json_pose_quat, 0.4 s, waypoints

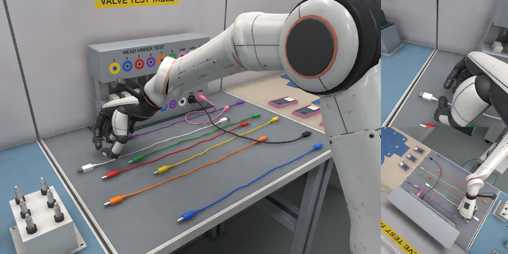R 746 175 883, -6 49 -87, 99 12 0, 9, tips 25 45 155, 25 89 157, 9 61 105, -14 57 94, -31 55 85. Base. Camera 37 313 1312, 77 -45 -45, -49 -87 1
{"arm": {"position": [0.746, 0.175, 0.883], "rotation": [0.191, -0.640, -0.725, -0.169], "gripper": 0.009, "thumb": [0.025, 0.045, 0.155], "index": [0.025, 0.089, 0.157], "middle": [0.009, 0.061, 0.105], "ring": [-0.014, 0.057, 0.094], "little": [-0.031, 0.055, 0.085]}, "base": [0.000, 0.000, 0.000]}

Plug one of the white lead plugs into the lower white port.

{"arm": {"position": [0.738, 0.210, 0.860], "rotation": [0.193, -0.635, -0.730, -0.166], "gripper": 0.002, "thumb": [0.025, 0.050, 0.155], "index": [0.026, 0.083, 0.157], "ring": [-0.015, 0.057, 0.094], "little": [-0.030, 0.055, 0.085]}}
